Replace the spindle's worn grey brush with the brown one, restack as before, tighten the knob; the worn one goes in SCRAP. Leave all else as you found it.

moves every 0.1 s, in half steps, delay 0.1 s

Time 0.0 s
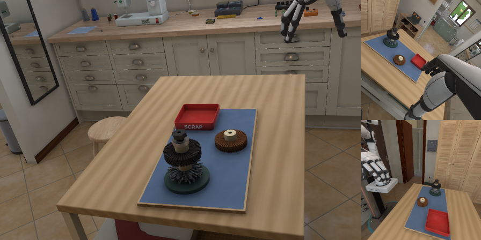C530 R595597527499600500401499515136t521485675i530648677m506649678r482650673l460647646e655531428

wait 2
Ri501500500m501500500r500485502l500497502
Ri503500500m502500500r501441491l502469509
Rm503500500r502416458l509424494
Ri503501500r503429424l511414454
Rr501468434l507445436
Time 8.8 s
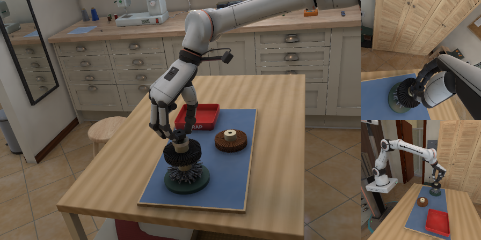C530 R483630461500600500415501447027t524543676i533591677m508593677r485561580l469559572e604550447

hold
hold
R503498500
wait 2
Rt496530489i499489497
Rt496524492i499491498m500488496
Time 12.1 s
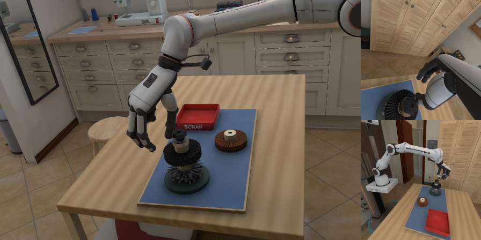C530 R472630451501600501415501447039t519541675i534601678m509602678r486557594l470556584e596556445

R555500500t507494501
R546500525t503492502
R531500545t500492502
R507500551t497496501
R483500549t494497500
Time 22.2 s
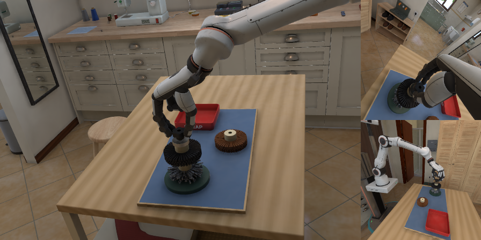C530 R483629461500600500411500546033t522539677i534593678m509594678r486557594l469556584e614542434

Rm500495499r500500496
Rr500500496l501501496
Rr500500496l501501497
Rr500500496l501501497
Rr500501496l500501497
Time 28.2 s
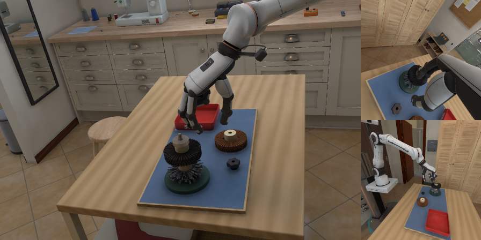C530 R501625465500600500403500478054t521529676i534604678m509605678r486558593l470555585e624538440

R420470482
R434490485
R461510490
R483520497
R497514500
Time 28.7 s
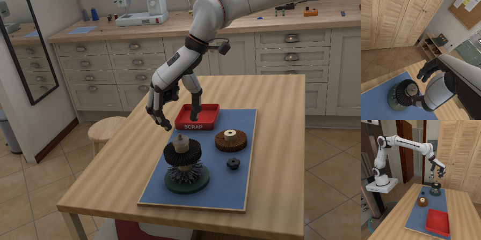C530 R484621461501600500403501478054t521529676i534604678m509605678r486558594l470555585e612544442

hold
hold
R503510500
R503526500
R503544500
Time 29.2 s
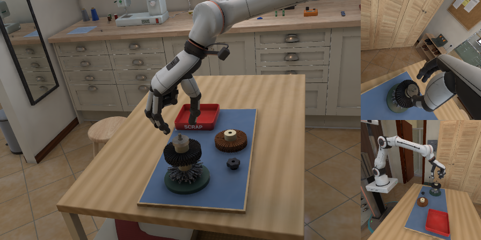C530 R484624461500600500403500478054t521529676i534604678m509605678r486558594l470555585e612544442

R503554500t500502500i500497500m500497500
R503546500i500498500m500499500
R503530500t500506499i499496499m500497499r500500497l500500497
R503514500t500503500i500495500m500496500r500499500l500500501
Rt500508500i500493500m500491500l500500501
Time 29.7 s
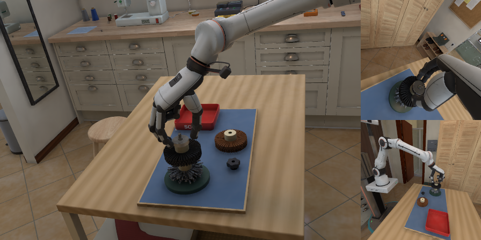C530 R484636461500600500403500478048t521532676i534601678m509602677r486558592l470556583e610545443

Rt500499500i500501500m500501500
Rt500502499i499500499m500501499r500501499l500500498
R503500500t500506499i499498499m500499499r500500496l501500496
Rt501509498i499496499m500496499r500500496l501501496
Rt501509499i500495499m500495499r500500496l501501496
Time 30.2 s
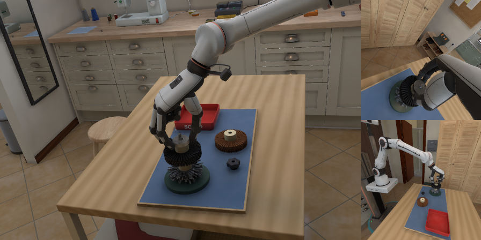C530 R484636461500600500403500478042t522536676i533599677m509600677r486557591l470556582e610545443

Rt501509499i500494499m499495499r500500496l501501496
R503496500r500500496
R503486500m500495499r499501496l500501497
R503472500t500510498i499494499m500494499r499501496l500501497
R501448501i499493499r499501496l500501497
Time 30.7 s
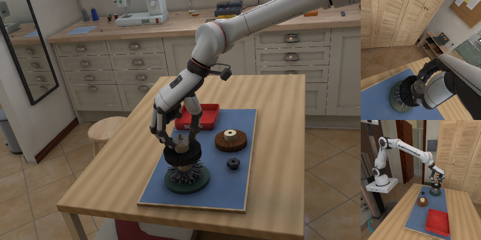C530 R484635461500600500403500478040t522537676i534598677m509599677r486557585l470557577e610545442

R501432501
R504432502i499494499r500501497l500501497
R510446502
R528470506t501511498r500502498l500501498
R548494510
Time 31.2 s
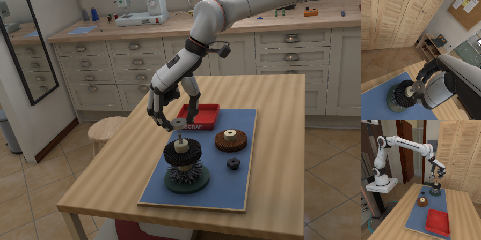C530 R485620461500600500403500478039t521537676i534597678m508598678r486558580l469559572e615542441

R569520515
R580540515r499502499
R582558516
R579568516
R573576516
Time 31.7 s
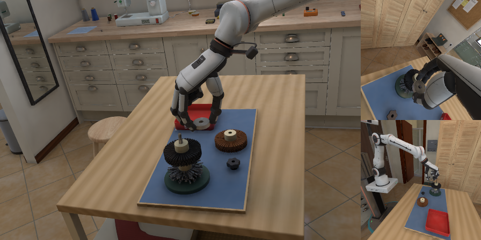C530 R504630466499600500402499478039t522537676i534597678m508598678r485561579l469559572e628537440

R566580515
R556586510
R545590507
R531586507
R517574503
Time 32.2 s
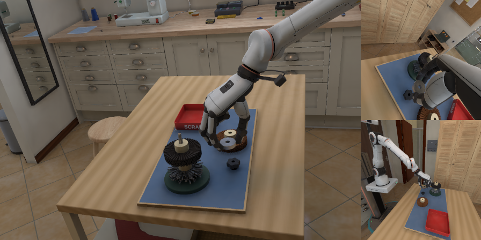C530 R519653469499600500402499478039t522537676i534597678m508598678r485561579l469559572e628537442

R508552500
R504534499t500508498i499496499m500496499
R503516500t500503500i500499500m500499500
Rt500499500i500501500m500501500
R503500500t500499500i500502500m500502500
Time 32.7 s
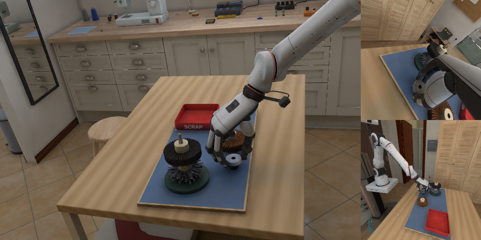C530 R520664469500600500402500478041t521536677i534597678m508599678r485561579l469559572e625538444

Rt500498500i500502500m500502500
Rt500498500i500502500m500502500
Rt500498500i500502500m500502500
R500496500t500497500i500502500m500502500r500498503l501498503
R500486500t500496500i500503500m500502500r500498505l500498504
R501470499r501496507l501497508
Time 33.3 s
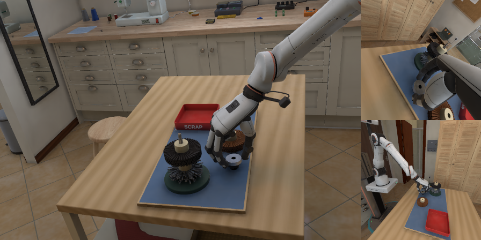C530 R520664469500600500402500478048t521532676i534601678m508602678r486559581l469558573e625538443

R500446500r501498508l500500505
R496424498t500502500i500498500m500497500r500499510l501499508
R483410497t500504500i500499500m500498500r499500506l501499505
R472402494t500502500i500499500r499500504l501499504
R458404490t500503500i500499500m500499500
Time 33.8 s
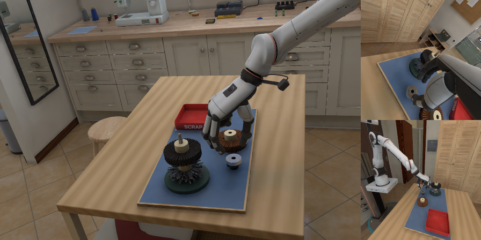C530 R517646469499600500402499478048t521533677i534602678m508601678r486557593l469556584e631536439

R445412486t500499500
R431420485
R424430484t500499500
R418444481
R416456481
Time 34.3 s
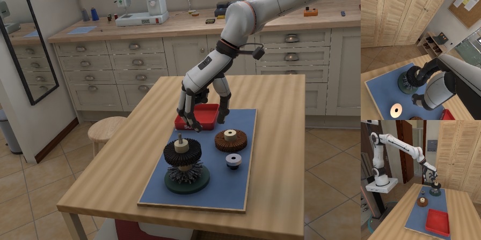C530 R498623464501600500403501478047t521532677i534601678m508600678r486557594l470556584e623539440

R424474484
R441494487
R466510491
R487518495
R500514500500500503500
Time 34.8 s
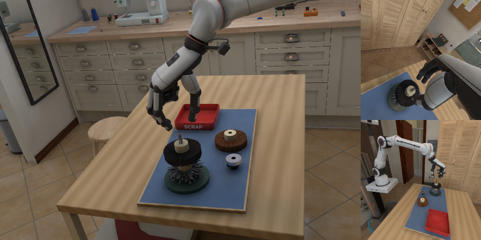C530 R484621461501600500403501478047t521532677i534601678m508600678r486557594l470556584e612544442

hold
hold
hold
R503506500
R503518500
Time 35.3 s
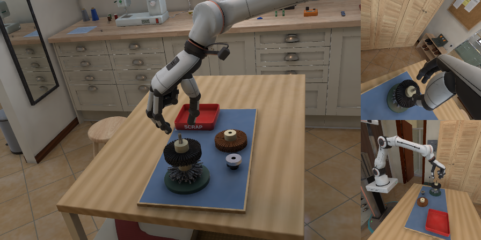C530 R484623461500600500403500478047t521532677i534601678m508600678r486557594l470556584e612544442

R503534500
R501546501
R501552501
R503550500t500503500i500498500m501497500
R503536500t500502500i500499500m500499500
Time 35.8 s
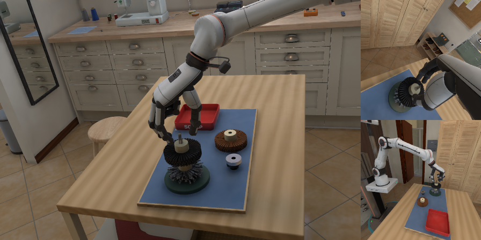C530 R484634461500600500403500478047t521532677i534601678m508600678r486557594l470556584e610546443

R503520500t501507499i499497500m500497499r500501497l501500498
R501508499t500503500i500496500m500496500r500501500l501500500
Rt500508500i500491500m500490500
Rt499509500i500489500m500490500
Rt500502499i500500499m500500499r500500499
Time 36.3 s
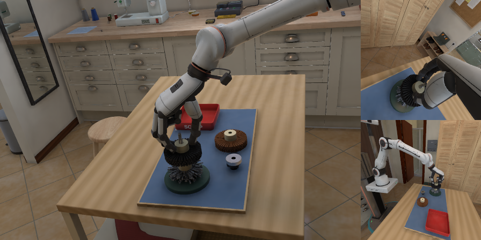C530 R483639461500600500403500478033t522539677i534594678m509594678r486557594l470556584e609546443

Rt501507498i499501499m500499498r500500496l500500497
R504500502t501512496i499499498m500496497l501500496
R503496500t501506498i499499499m500497498r500500496
R503484500t500507499i500496500m500494499r500500496l501501496
R501468501t500506499i500495500r500501496
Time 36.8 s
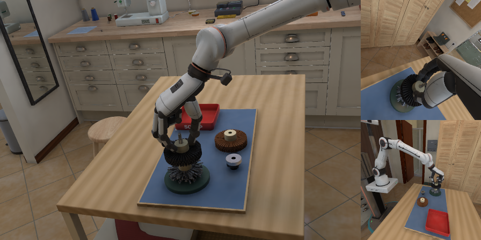C530 R484639461500600500403500478032t522541675i533595677m509595677r486557589l470556580e609546443

R501442501m500494499r500501496l501501497
R501424499t500508498r500501496l500501497
R501408499r500501496l500501497
R501402501r500501496l500501497
R504416513t500510498i499496499m500494498l500501497
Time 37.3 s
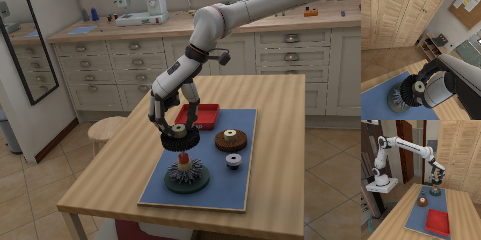C530 R483620461500600500403500478032t522541676i534593678m509594678r486558583l470558575e613544442

R505440528t500512497i499495498m500493497r499501497
R508466558r499502498
R513490581t500513497i499493498m500492497l500501499
R514522594i499494499r500502499
R513548589
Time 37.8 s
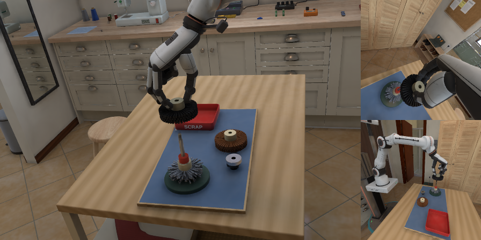C530 R485610475500600500403500477031t522541676i534593677m509594677r486560580l469560572e611546448

R513572578
R512584565
R510594551
R507602540
R506604527
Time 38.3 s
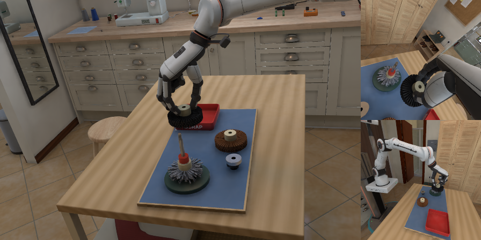C530 R488632494500600499403500477031t522541676i534593678m509594678r486561579l469560572e606552456

R505604517
R504594507
R504584504
R503558500
R501536499t500510498i499496499m500494499
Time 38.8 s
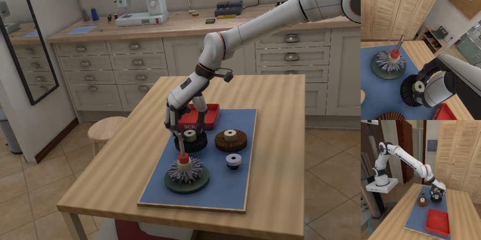C530 R488658498500600500403500477031t522541676i534593678m509594678r486561579l469560572e602558460

R501516499t500503500i500498500m500498500
R501506499t500499500i500501500m500501500
Rt500499500
R501500499t500499500i500502500m500502500
Rt500498500i500503500m500503500
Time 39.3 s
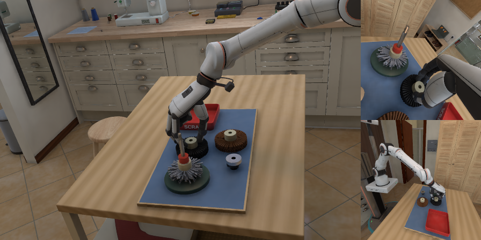C530 R488661498500600500403500478034t522539677i534594678m509595678r486561579l469560572e601558461

Rt500498500i500503500
hold
Rt500498500r500500504l501498505
Ri500501500r500498505l500498504
R501496499r500497510l501497508
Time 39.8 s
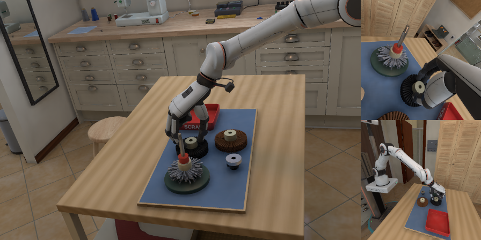C530 R488662497500600500403500478040t522536677i534597678m509598678r486560583l469558576e601558461

Rt500499500r500499506l500499503
Rr500500505l502497505
Rr500500503l501498504
R501498499r500500503
R501492499t500498500i500502500m500502500r500500503l500500502
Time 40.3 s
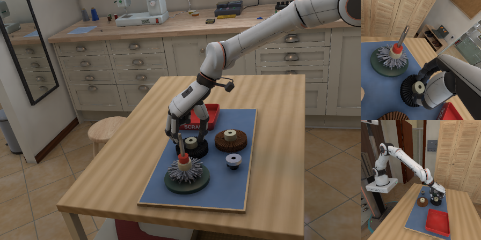C530 R488661497500600500403500478041t522535677i534598678m509598678r486558591l470555583e601558461

R501482499r500499502l500501502
R502464496
R500448489r500499501
R499432473t500501500m500499500
R497424456t500505499i499498500m500497499r500500499l501500499
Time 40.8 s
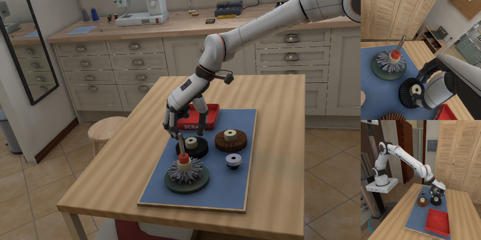C530 R488651495500600500403500478045t521534677i534600678m509600678r486557594l470555585e604554458

R495424442t500502500i500498500m500498500r499500500l501500500
R492424433t500502500i500499500m500499500
R492428430t500507499i500497499m500497499r500500497l500501498
R492428428t499500500i500499500m500499500r501500500l501500500
R492432428t500505499i500497499m500497499r500500499l500500499
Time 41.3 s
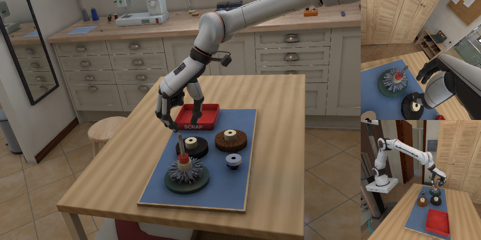C530 R485631477500600500403500478035t521540676i534596677m509596677r486557592l470556583e609547448

R494438426t500497501i500500501m500500501r500500502l500499501
R495454436t500501500m500499500r500500501
R496470449t501506499i500498500m500497500r500501497l501501498
R497488465t500498500i500499500m500501500r500500501l501500501
R501506480t500496501
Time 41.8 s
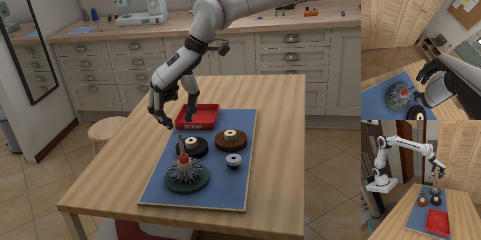C530 R484621462500600501403500478030t522543675i534595678m509594677r486557592l470556583e612544442

R503514494i500501500
R503508500i500501500
hold
hold
R503508500
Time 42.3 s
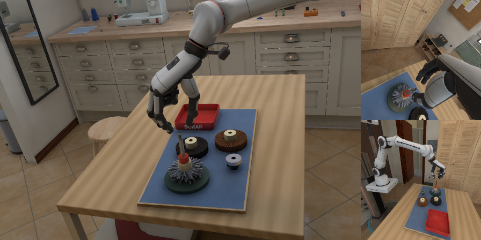C530 R484623461500600500403500478038t521537677i534596678m509597678r486557594l470555585e612544442

R503522500
R501540501
R501556501
R503568500
R503570500
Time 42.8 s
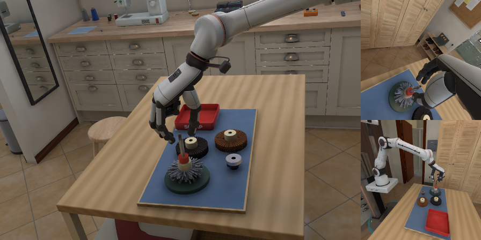C530 R484635461500600500403500478038t521537677i534596678m509597678r486557594l470555585e610545443

R503568500
R503562500t500504500i500498500m500498500
R503544500t500503499i500499500m500499500r500500499l500500499
R503526500t500507498i500497499m500498499r500500497l500501497
R503510500t500504500i500496500m500496500r499500500l500501500
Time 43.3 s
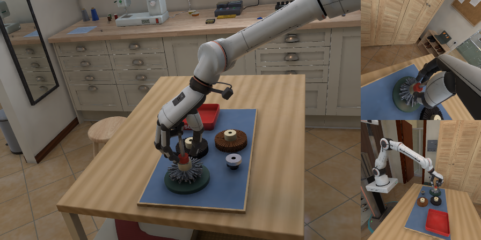C530 R484650461500600500403500478033t522541676i534594678m509595677r486557593l470555584e606548444

Rt500508500i500491500m500491500r500500501l500500501
Rt500507501i500490501m500490501
Rt500499500i500501500m500501500
Rt500502498i499503499m500500498r500500497l501500498
R503500500t501506497i499501498m500498497r500500496l501501496
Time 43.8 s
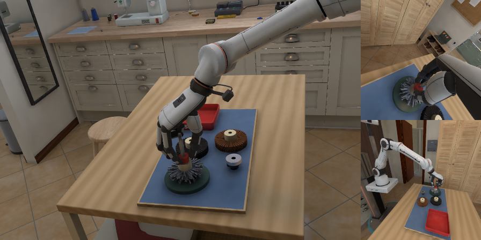C530 R484650461500600500403500478025t522545676i534589678m509592678r486557593l470555584e606548444

Rt501507498i499498499r500500496
Rt500507499i500496500m500495499r500500496l501501496
Rr500500496l501501496
Ri500496499r500500496
R501492499t500508498i499496499m500494498r500501496l500501497
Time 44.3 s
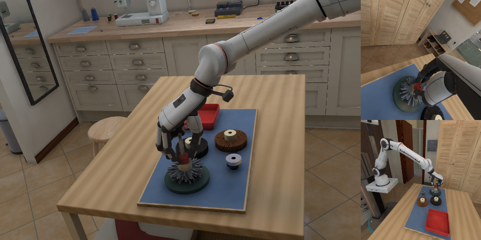C530 R484650461500600500403500478021t522547676i534588678m509591678r486557586l470557578e606548444

R501482499r499501496l500501497
R503462500t500505499i500498500m500496499r499501496l500501497
R503442500r499501496l500501497
R501422501t500506498l500501497
R500410500r500502498
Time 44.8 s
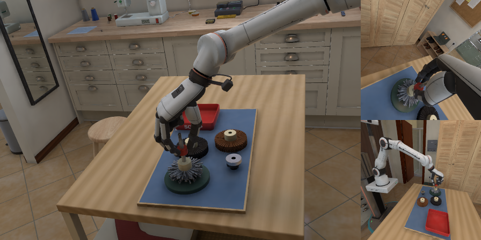C530 R484639461500600500403500478022t522546676i534588678m509591678r486558581l469559573e609546443

R500406500
R503416500
R509434497t500507499i499497499m499495498r499502499
R520458495m499494498
R539482488t500508498i499496499
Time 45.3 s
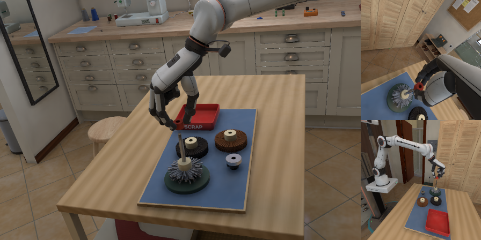C530 R485619460500600500403500478021t522546676i533588678m509590678r485561579l469559572e614543441

R558506483t500506498i500498499m500496498
R573528478m500497499
R580548477t500507498m500496499
R577562477t500508498i499497499
R570572481t500509498i499496499m500494498
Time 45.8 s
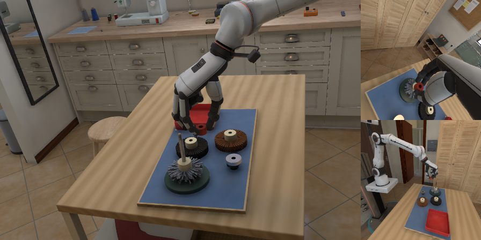C530 R503628455499600500403499478021t522547676i534588677m509590678r485561579l469559572e629536436

R558580483
R551586484
R543590487t500507498i500497499m500495498
R533592491t500506498i500498499m500496498
R523590495t500505499
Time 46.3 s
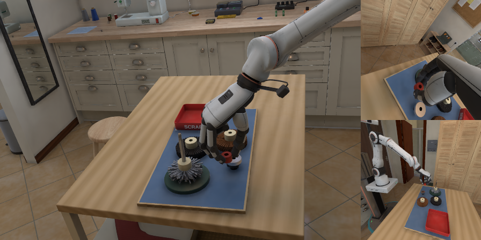C530 R516652451500600500403500478021t522546676i534587677m509590678r485561579l469559572e631535436

R514580498m500496499
R508562500t500507499
R504540502t500509498i499497500m500495499
R503522500t500504499i500499500m500498499
R501508499t500499500i500499500m500500499
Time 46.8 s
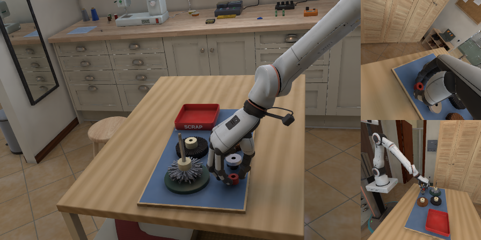C530 R518667451500600500403500478021t522547676i534588678m509590678r485561579l469559572e624538438

Rt500498500i500501500m500501500
Rt500498500i500502500m500502500
Rt500498500i500503500m500502500
hold
Rt500497500r500499502l500499502
R501492501t500494500i500505500m500504500r501495505l501496504
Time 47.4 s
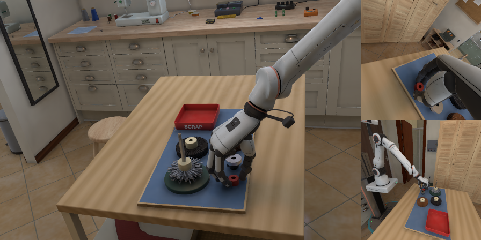C530 R518668451500600500403500478027t521543677i534591678m509593678r485561579l469559572e624538438

R501478501t500490500i500509500m500508500r501497508l500497507
R500456500m500507500r501499505l500499505
R499432501i500505500r500500504l501500503
R494412503t500498500r499501505l501501504
R486400505r499501505
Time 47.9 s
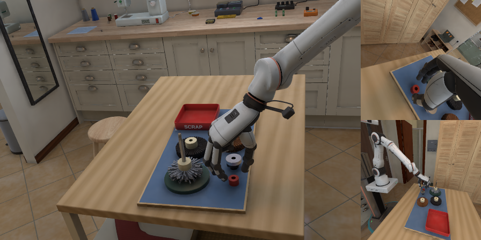C530 R517657451500600500403500478046t521533676i534600678m509601678r486557588l469556579e631535436

R471396508r499501504l500500502
R460398513r500500503l500500502
R447406517r500499502
R437416521l501499502
R426428523
